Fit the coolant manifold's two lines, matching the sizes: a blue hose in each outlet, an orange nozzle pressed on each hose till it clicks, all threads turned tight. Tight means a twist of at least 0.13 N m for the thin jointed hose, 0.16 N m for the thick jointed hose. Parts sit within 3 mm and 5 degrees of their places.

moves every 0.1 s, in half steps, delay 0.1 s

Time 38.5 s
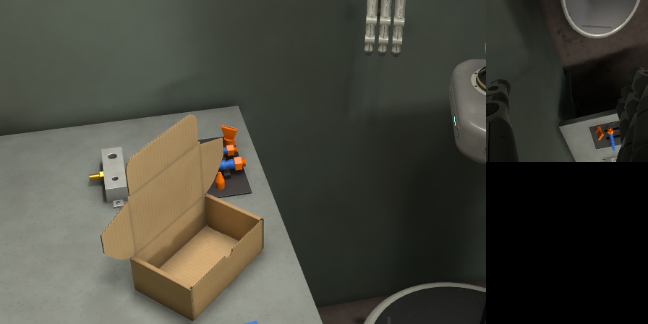C537 R575697646500600500485500401152t500408676i530590678m500590678r470590678e628572585

hold
Ri500503499r500503499
Ri500513494r500513494
Ri500520490r500520490
Ri500528483r500528483
Ri500522485r500522485
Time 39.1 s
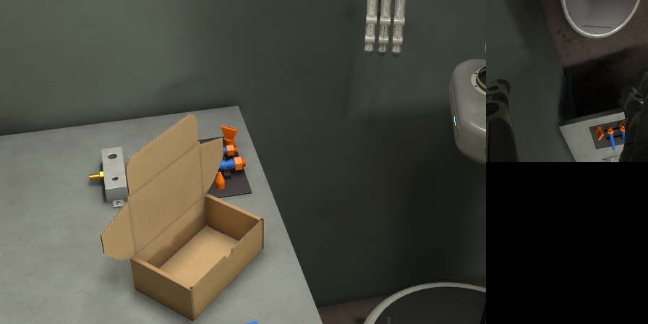C537 R575697646500600500485500401152t500408676i530605671m500590678r470605671e628572585

Ri500512490r500512490
Ri500506494r500506494
Ri500504496r500504496
Ri500503497r500503497
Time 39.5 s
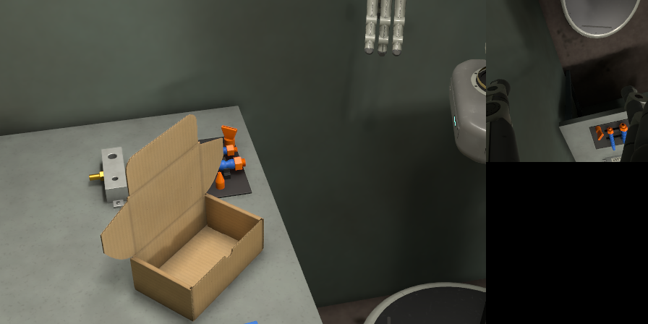C537 R575697646500600500485500401152t500407676i530619662m500590678r470619662e628572585

Ri500503497r500503497 B504500505
B514500517
Ri500506494r500506494 B527501533
B539502548
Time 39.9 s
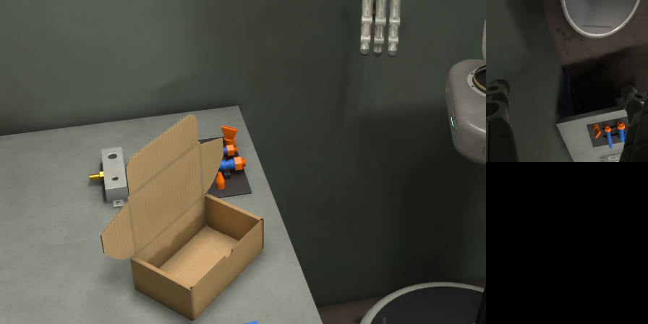C537 R570697645499600500488500401152t500407676i530617663m500590678r470617663e625572585

R494502498 B549502557
B554503563
R498500498 B556503568
B555503566
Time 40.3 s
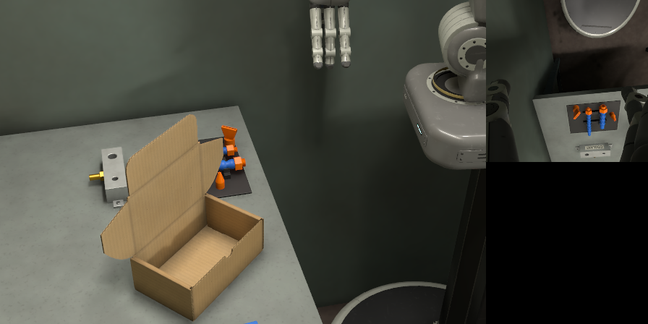C537 R535697631500600500507500400152t500407676i530619662m500590678r470619662e604572583

B550503559
B542502550
B530501536
R504498502 B517501521
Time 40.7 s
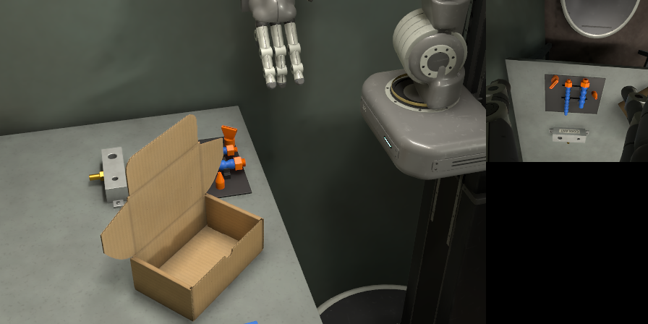C537 R506697612500600500524500403152t500407676i530619662m500590678r470619662e581572576

hold
R506498504
hold
hold
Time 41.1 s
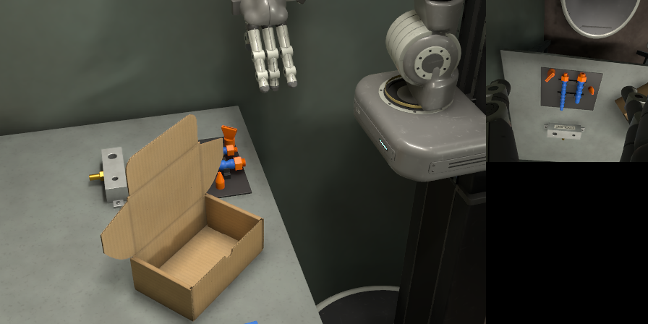C537 R504697610500600500526500404152t500407676i530619662m500590678r470619662e577572575

hold
hold
R500500500
hold
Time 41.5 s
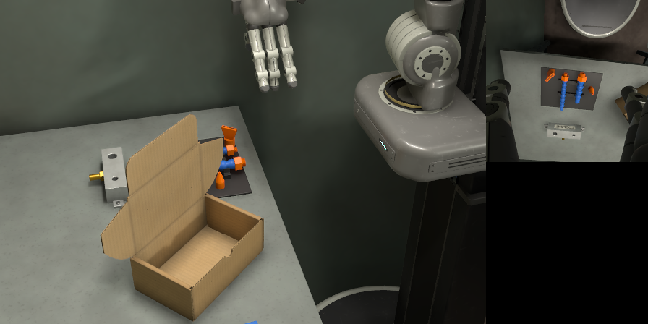C537 R504697610500600500526500404152t500407676i530619662m500590678r470619662e577572575

hold
hold
R488508498500500494500t500507500m500494500
R474520495502500486500t500512500m500488500
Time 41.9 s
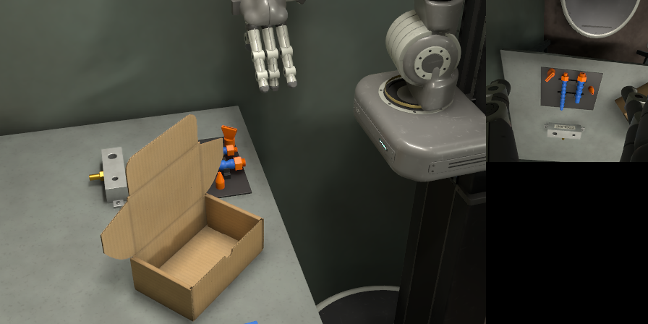C537 R503697610501600500526500403152t500408676i530619662m500590678r470619662e577572575

R456532491503500478500t500511500m500489500
R446540489503500472500t500510499m500490499e372524491
R440546486505500470500t500508499m500490499e366538502
R438550486505502468500t500507500m500489500e368550514
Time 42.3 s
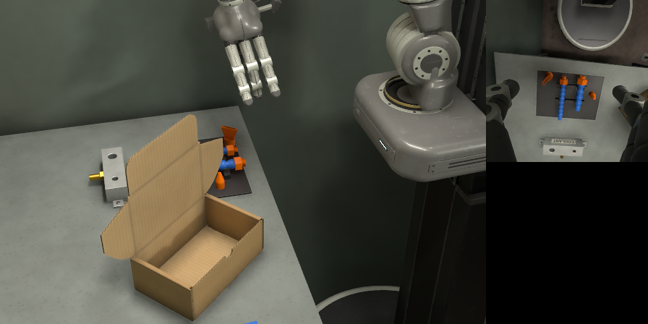C537 R494705608519598502526497403131t500421676i530619662m500575678r470619662e555575572

R436552484505502468500t500506500m500488500e373560523
R436552482503500468500t500507500m500488500e381570531
R440550480503500468500t500507500m500488500e389580533
R443550476505500468500t500508499m500488500e393590519
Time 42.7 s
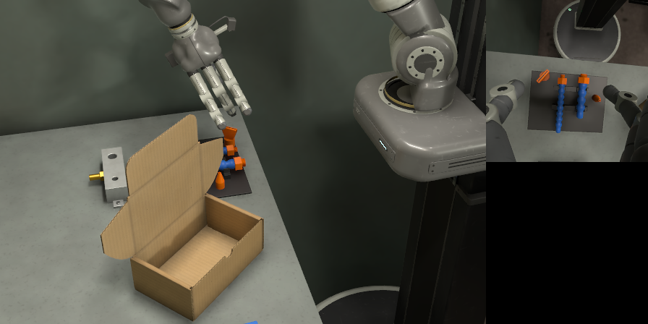C537 R480716604544590505524494403109t500429676i530619662m500561678r470619662e526588577

R447550471505500468500t500508499m500488500
R453550459503500466500t500509500m500488500
R459550453503500468500t500509500m500488500
R465548453505500472500t500510500m500488500
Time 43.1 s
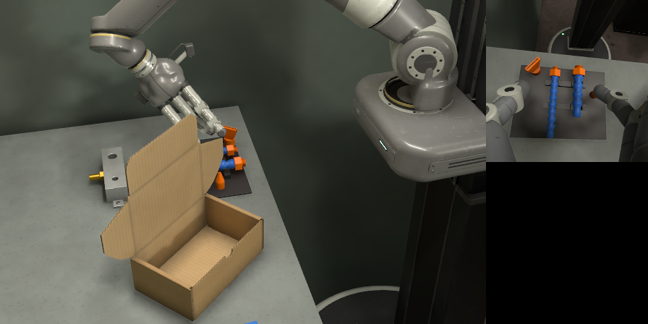C537 R469727596566575507521490403086t500438676i530619662m500547678r470619662e502611578

R475544455505500476500t500510500m500488500
R487538470502500484500t500509500m500488500
R496530488t500511500m500488500
R500516498t500512500m500488500
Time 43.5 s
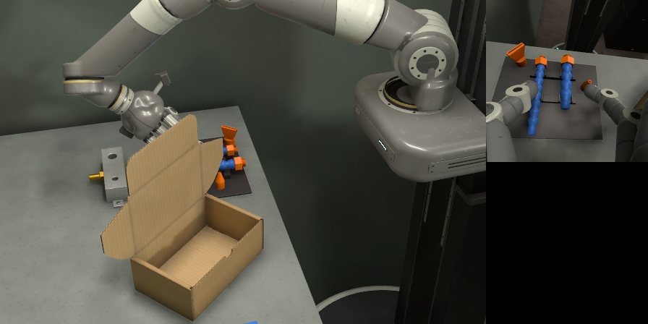C537 R464736588577564509520490403061t500448676i530619662m500533678r470619662e490631573

Rt500512500m500495500
Rt500512500m500495500
Rt500512500m500497500
Rt500512500
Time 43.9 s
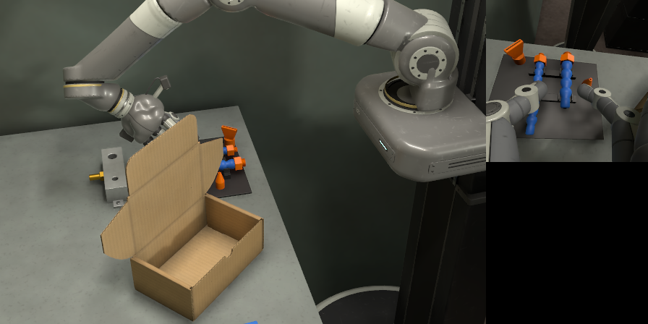C537 R464737588576564509520490403040t500461676i530619662m500524678r470619662e490633573

Rt500513500
Rt500503499i500505495m500493498r500505495
Rt500511496i500502498m500480493r500502498
R502502500t500503499i500506495m500496499r500506495
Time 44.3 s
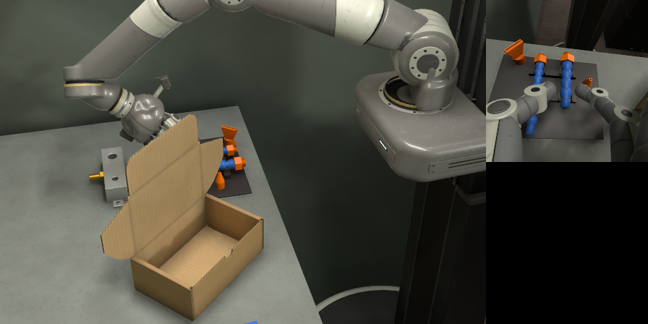C537 R464737588576564509520490403024t500472676i530619662m500519677r470619662e490633573

R500512498t500511497i500503497m500489496r500503497
R500526498t500500502i500505496m500512504r500505496
R498536496i500504496r500504496
R498540496
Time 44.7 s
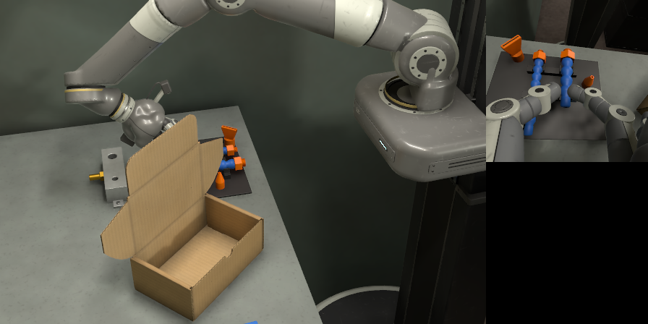C537 R464741588576564509520490403012t500479674i530622659m500514676r470622659e489635573

R500536496i500502498r500502498
R502530496
R500526498
R500522498t500504500m500496500
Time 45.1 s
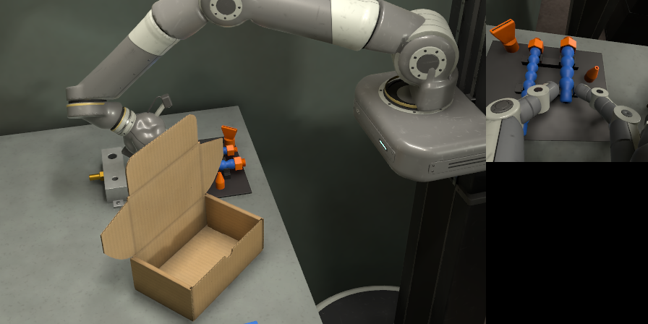C537 R464749587576564509520490403022t500476676i530625657m500522678r470625657e487641573

R500512498500502500500t500505500m500495500
Rt500504499i500499501m500494498r500499501
Rt500505498i500496503m500492497r500496503
Ri500494505r500494505
Ri500494505m500494498r500494505
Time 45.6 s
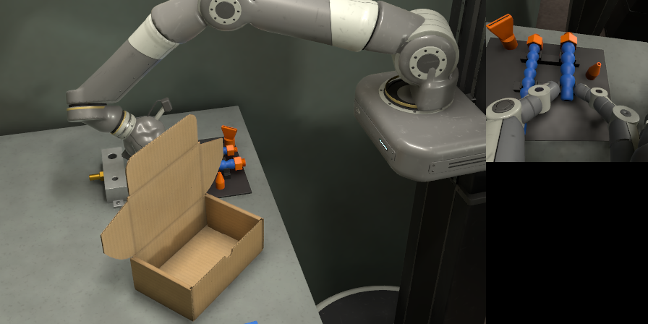C537 R464750587577564508519490402020t500477676i530624658m500520678r470624658e486643573

hold
hold
R502502498t500502499m500497499
R502500498t500500501i500502499m500499500r500502499
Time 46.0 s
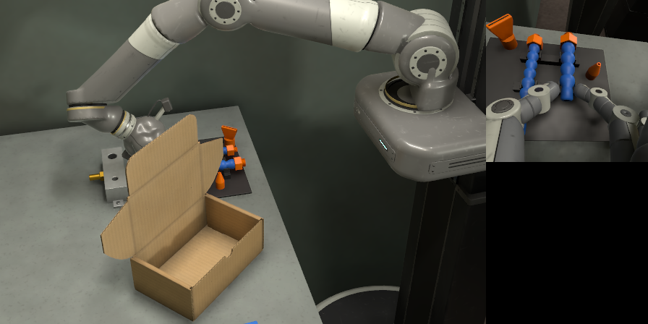C537 R464750587577564508519490402020t500477676i530618663m500520678r470618663e486643573

Rt500498500m500502500
R500498500t500497500i500501499m500503500r500501499
R502486500i500501499m500503500r500501499
R506476502498500502500i500499500r500501499
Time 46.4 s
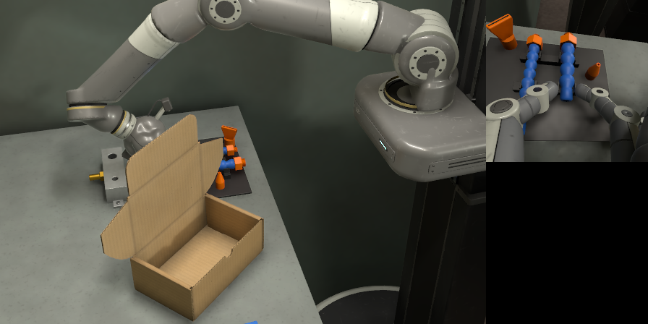C537 R464750587577564508519490402024t500475676i530619662m500522678r470619662e486642573

R522478507498500506500i500502498m500502500r500502498
R538490511498500510500i500503497r500503498
R538502509498502512500i500504496r500503497
R528512503498502508500i500504497r500503497
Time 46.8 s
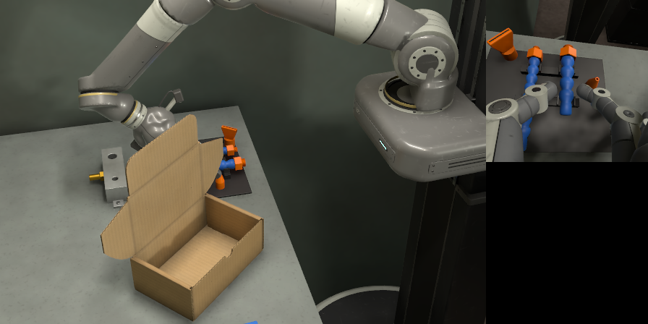C537 R470747589573568507520489403027t500474676i530621659m500524678r470622659e490633575

R512520500500500504500
R502522498t500505500m500496500
R500514498r500501499
R500504500500502500500t500505500m500496500
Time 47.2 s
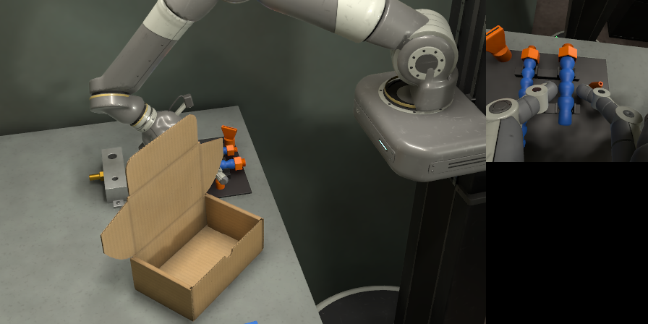C537 R472751588571570507519490402024t500475676i530625657m500523678r470624657e491630576

Rt500505500m500496500
R502500500500498500500t500504499m500495499
Rt500510496i500496503m500485494r500496504
R500500500t500515493i500492507m500476489r500493506
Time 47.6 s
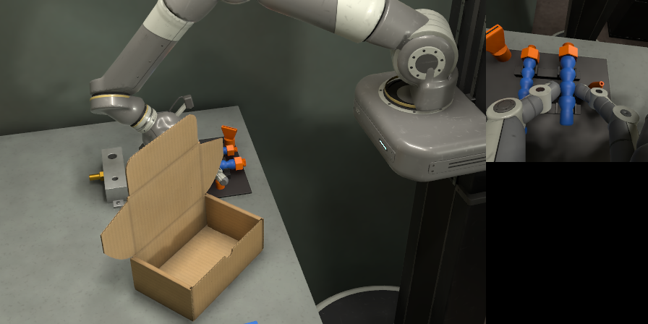C537 R473751588571570507520490402019t500478676i530625657m500520678r470624657e491630576

Rt500516493i500492506r500493506
Rt500517493i500492506m500475489r500492506
R500496500t500517493i500492506m500474489r500492506
R500484500i500492505m500473488r500492506
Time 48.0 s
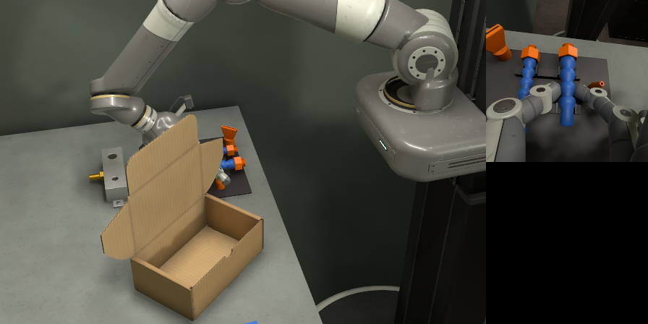C537 R473751588571570507520490403016t500480675i530615665m500519677r470616664e491630576

R498470504t500518493i500492505r500492505
R484458518498500506500i500492505m500472487r500492505
R465454535496500510500t500519492i500492505r500492505
R447464555496500514500i500492505m500471487r500492505
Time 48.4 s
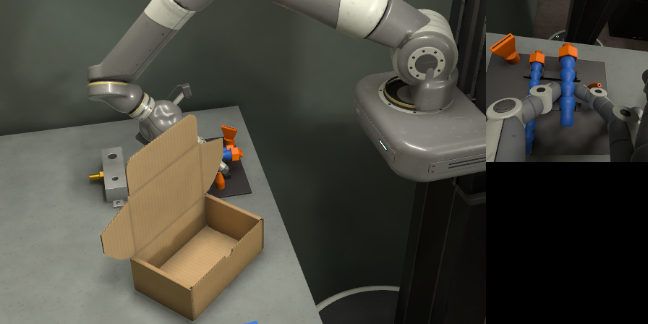C537 R470744591569573506520489403016t500480675i530605671m500519677r470606670e493626577

R434480566494498518500i500494503m500470486r500492504
R432484560491498526500t500520492
R437482548491498532500t500521491m500467484
R445478531491496534500i500498501r500497501
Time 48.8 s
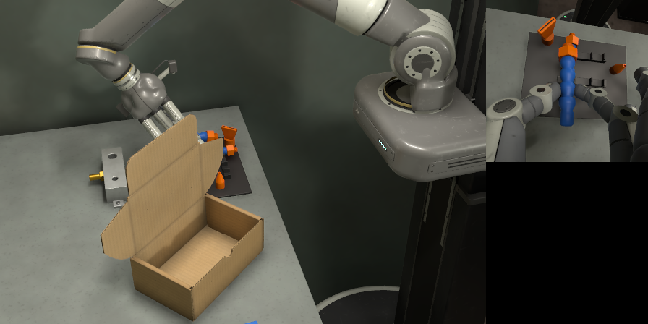C537 R455739604556583502523487404015t500480675i530598675m500519677r470597675e495624585

R454480515491496536500i500497501
R458482505489498536500
R464482499489498536500
R468482495489496538500e542448513
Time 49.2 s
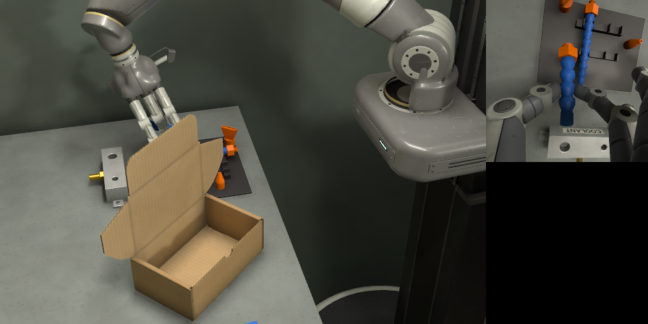C537 R444735607533595496529487405015t500480675i530595676m500519677r470595676e501616591

R470482491489496538500
R472482491489496536500
R472482489489496536500
R474484487487498536500
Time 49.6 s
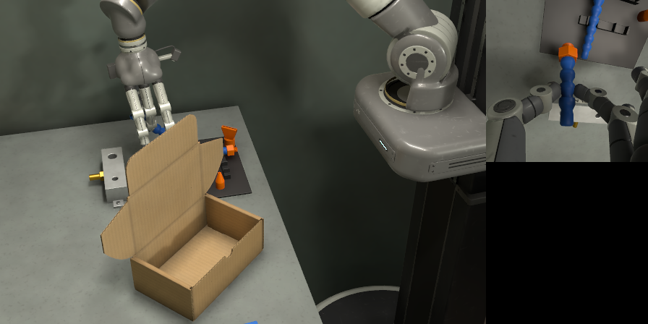C537 R437731606506599489535488407015t500480675i530595676m500519677r470595676e510606594

R474484485487498536500
R474484487489496538500
R474486485489496538500
R474486485487496536500
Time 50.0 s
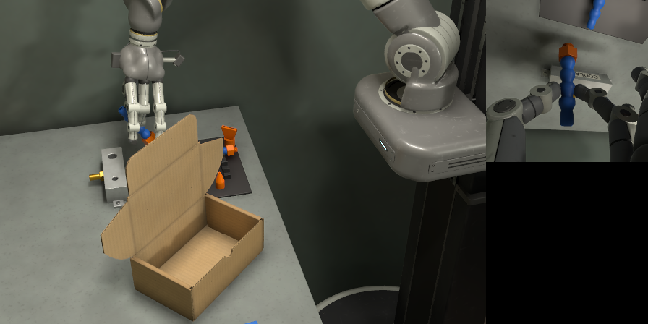C537 R430727603479596481540491409015t500480675i530595676m500519677r470595676e519599601

R474486487487496536500
R472488487487496538500
R474490485487496538500
R474494485487498536500
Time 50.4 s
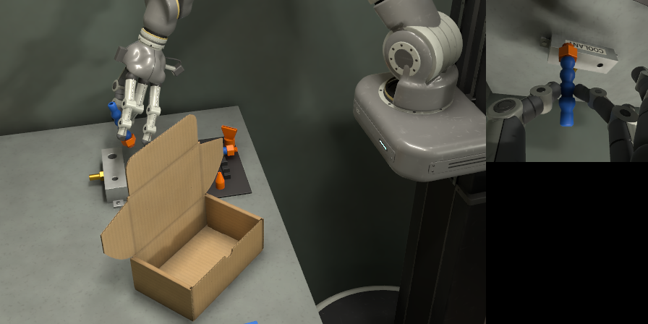C537 R423724599455585472545495411015t500480675i530595676m500519677r470595676e528599613

R476500487489498534500
R484510492491498524500e532568593
R494518496e514552558
R498516496
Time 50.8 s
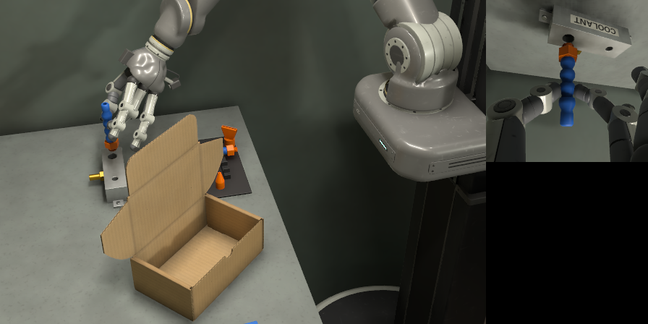C537 R419725597440572466547498412015t500480675i530595676m500519677r470595676e535611633

hold
hold
hold
R502506500500500502500
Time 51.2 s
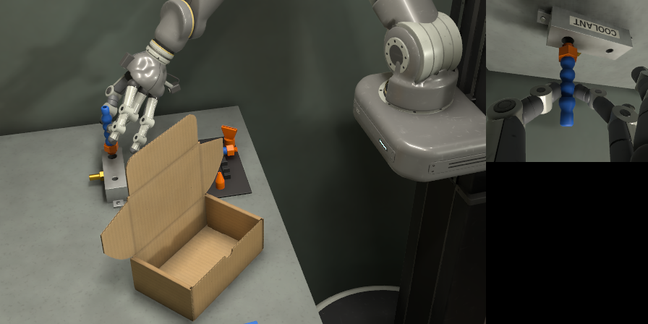C537 R419726597439572466547498412015t500480675i530595676m500519677r470595676e535614636

R502512500
R500514502
R500512502
R500510500
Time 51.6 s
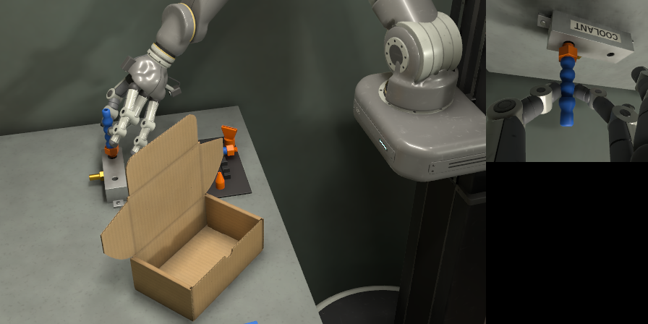C537 R419729597439571466547498412015t500480675i530595676m500519677r470595676e535616638

R500508500
R500506498
hold
R502500500
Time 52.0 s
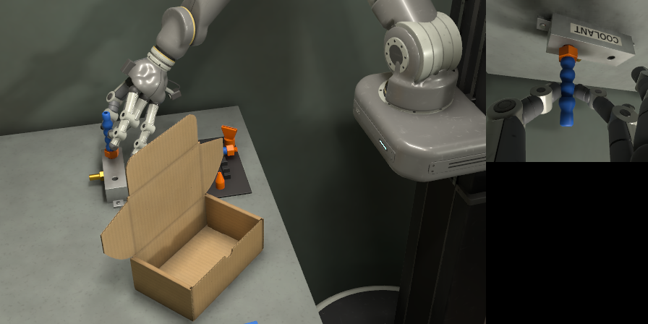C537 R419730597439571466547498412015t500480675i530595676m500519677r470595676e535617639

hold
Rt500516493m500475489
R502500500498500500500t500506498m500491497e506510510
Rt500499500m500501500e506510512
Rt500498500m500502500
R500502498502500498500t500497500m500503500
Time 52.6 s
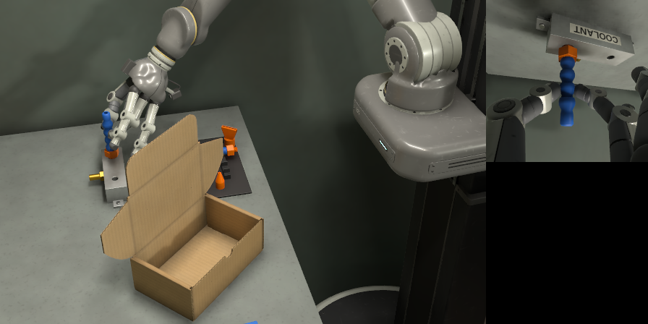C537 R419730597439571465547497412017t500479676i530595676m500520678r470595676e535619640

R498498498508498490500t500496500m500503500
R496492498513498480500m500503500e464448431
R494488496515500472500t500497500i500508496r500508496e454442407
R494488496519500468500t500498500i500518490r500516491e447444391
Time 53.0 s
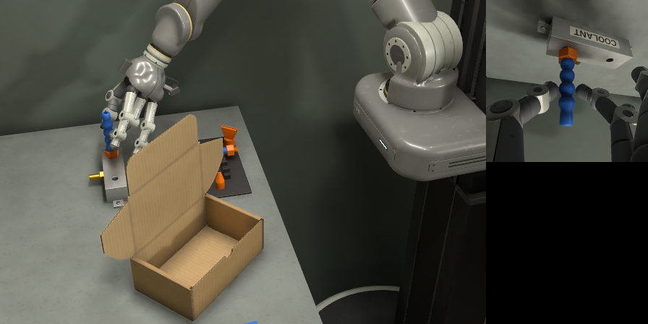C537 R419730597444577468548498412025t500475676i530595676m500523678r470595676e531613633

R492486496519500466500t500498500i500520488m500501500r500517491e447456389
R492486496519500466500i500518488r500516490e449472399
R494486496519500466500i500513490m500501500r500513490e452488411
R494488498521502467500i500509493r500511491e452502423
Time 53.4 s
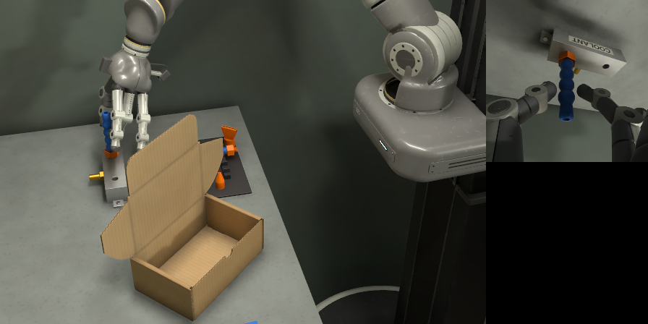C537 R418728596465591479548498412028t500473676i530615665m500524678r470613666e520604611

R492488496521500467500i500506495e452516433
R492488496519500466500t500504500m500497500r500505496
R494492496517500470500t500505500m500496500
R496496496515500476500m500496500
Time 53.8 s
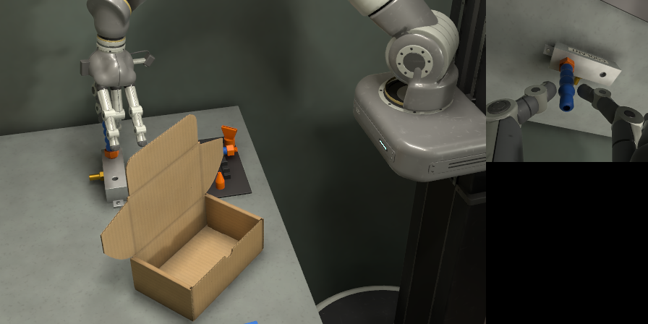C537 R417725596489599493547499412028t500473676i530624658m500525678r470623658e510607597

R498498498508502486500t500505500m500496500
Rt500499500m500496500
Rt500499500m500496500
R502500500502506500500t500506498i500499501m500493497r500498502
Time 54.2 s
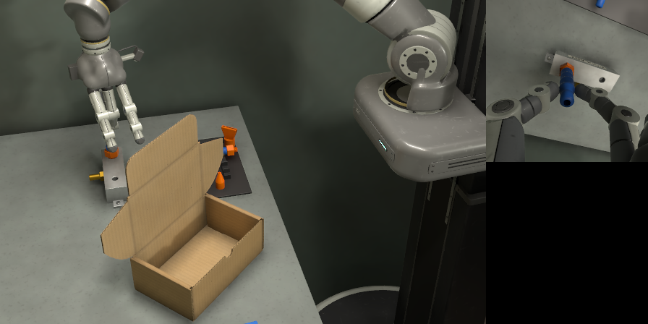C537 R417725596500600499547499412020t500477676i530624657m500521678r470624657e505611592

R500500500502542500500t500513496i500493506m500485494r500493506
R500500500500582500500t500515495m500482492
R498500500500598500500t500514495i500492506m500480492r500492506
R498500500500600500500t500514495i500492506m500478491r500492506
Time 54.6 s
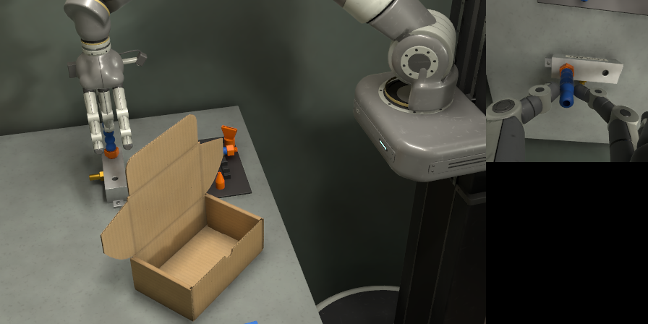C537 R417725596500600500516500401017t500479676i530620661m500519677r470620661e505610589

R498498500500600500500i500492506r500492506
R498498500500600500500i500492505r500492505
R498500502500600500500i500492505r500492505
R500500502500600500500i500492505r500492505
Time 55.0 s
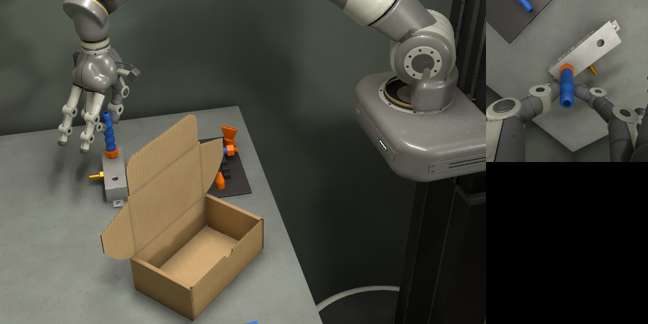C537 R417725596500600500441500419017t500479676i530610668m500519677r470610668e503610583

R500498502500600500500i500492505r500492505
R500498504502600500500i500492505r500492505
R500500504502600500500
R500500504500600500500
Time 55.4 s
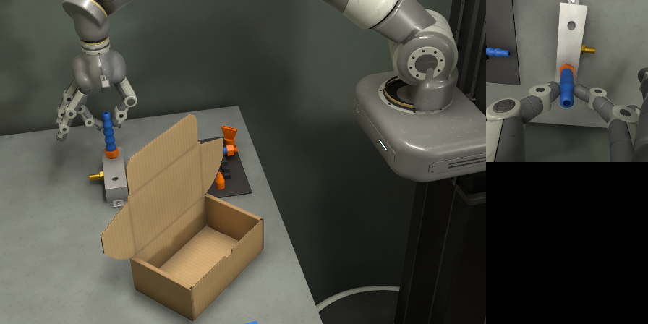C537 R417725596500600500401500484017t500479676i530601674m500519677r470601674e502611576

R502500504500602500500
R502500504500602500500t500514494i500500499m500479491r500500499
R502500504500600500500
R502498504500600500500r500499500
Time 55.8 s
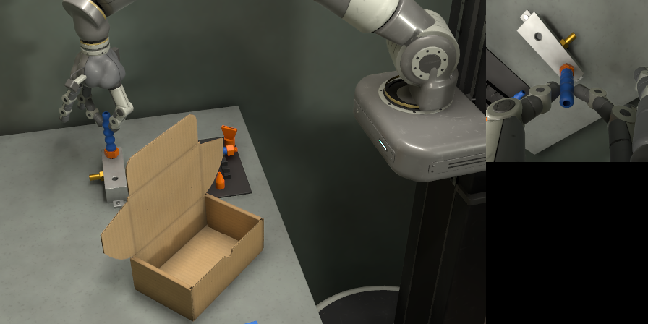C537 R416725596500600500419500559017t500479676i530598676m500519677r470598676e501612569

R504500504500600498500i500497501r500497501
R504500504500600498500
R504498502500602500500
R504500502502602500500e493516458
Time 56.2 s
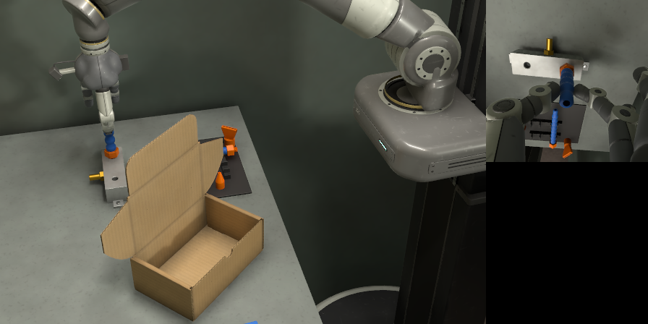C537 R416725596500600499484501599017t500479676i530596676m500519677r470595676e499615563

R504500502500600498500
R504500500500600498500
R504498500500600500500
R504500500500600500500
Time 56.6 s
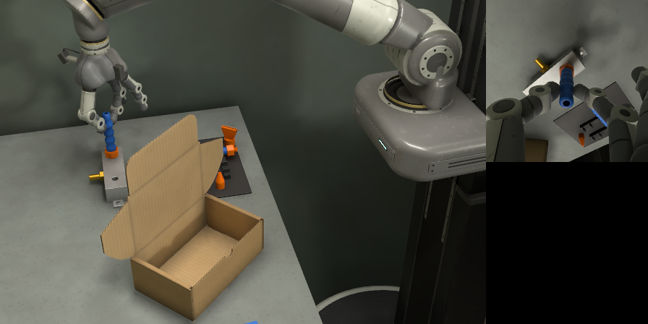C537 R416725596500600500559500581017t500479675i530595676m500518677r470595676e498619554

R504500500500600500500
R504500498500600500500
R502498498500600498500
R502500498500600498500
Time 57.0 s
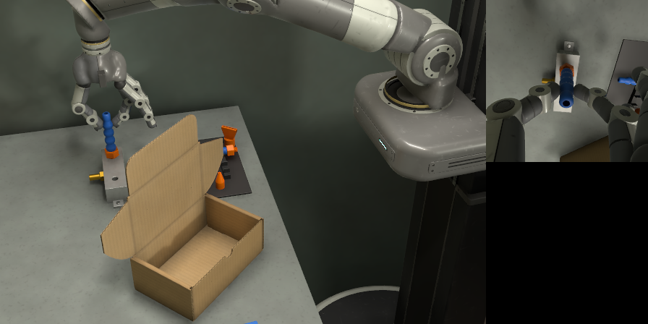C537 R417725596500600500599500516017t500479675i530595676m500518677r470595676e497624547

R502500498500600500500
R502498498500600500500
R500498498500600500500
R500498498500594500500
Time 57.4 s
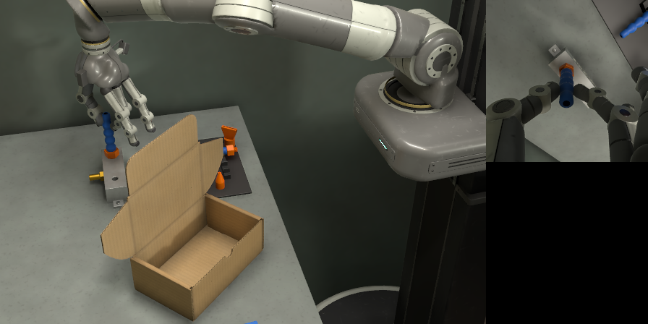C537 R417725596500600500581500441016t500479675i530595676m500518677r470595676e495631541

R500498498500556500500
R500498500500518500500
R500498500
hold
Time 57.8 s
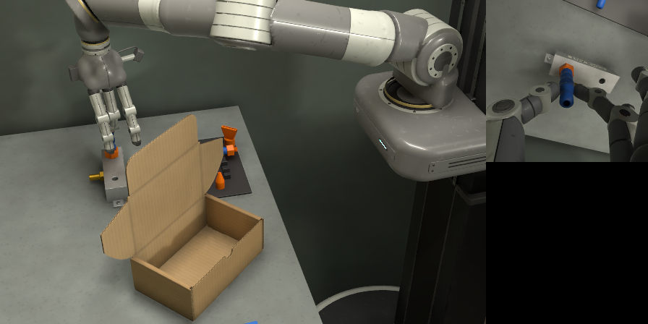C537 R417725596500600500547500412016t500479675i530595676m500518677r470595676e494636538

hold
hold
R500498500500498500500t500507497m500489496e498512494
Rt500499500m500499500e498518490
R500498498500498500500t500498500m500501500
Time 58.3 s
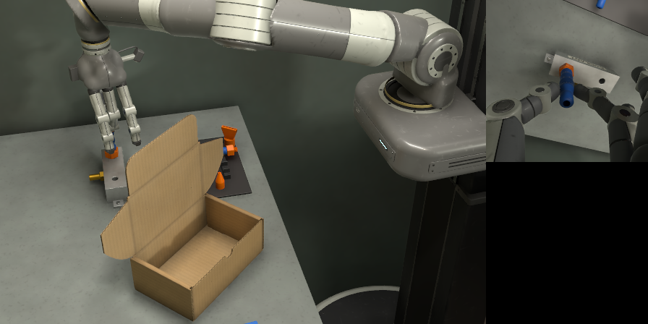C537 R417725596500600499548500412017t500479675i530595676m500519677r470595676e494637537

R500500500500490500500t500498500m500503500e500506496
R500500500500454500500t500497500m500503500e502494502
R500500500500418500500
R502500502500404500500
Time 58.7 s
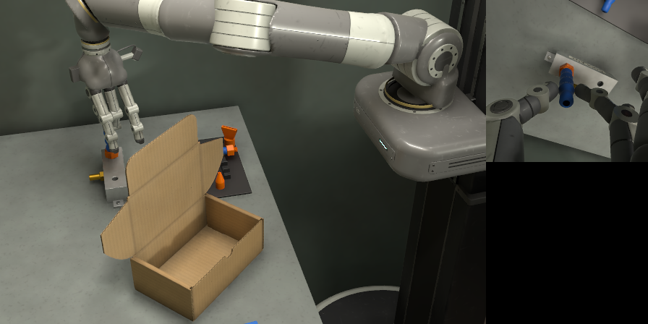C537 R417725596500600500561500421023t500475676i530595676m500521678r470595676e494638537

R502500502500402500500i500511494m500502500r500511494e509452530
R500500500500400500500i500517491m500502500r500517491
R500498500500400500500i500517490m500502500r500517491
R500498500500400500500i500516490r500515490
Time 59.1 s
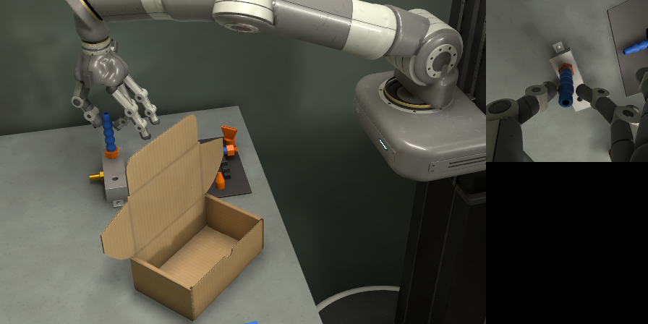C537 R417725596500600500599500485026t500474676i530603672m500523678r470603672e495628543

R500498500500400500500t500499500i500513490r500514490
R500500502500400500500i500511492r500511491
R500500502498400500500
R500500500498400500500r500503497
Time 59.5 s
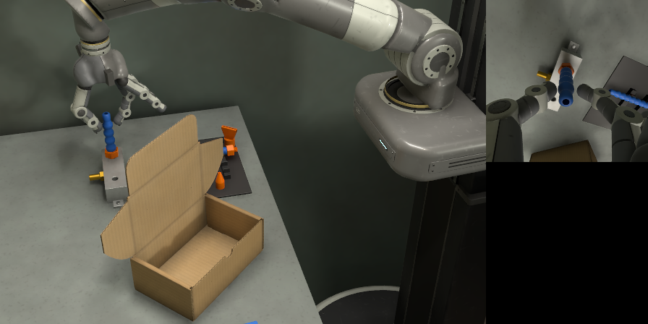C537 R417725596500600500580499560028t500473676i530621660m500524678r470621660e497622550

R500500500500400500500i500501499
R500498500500400502500
R500498500500400502500
R500500500500400500500
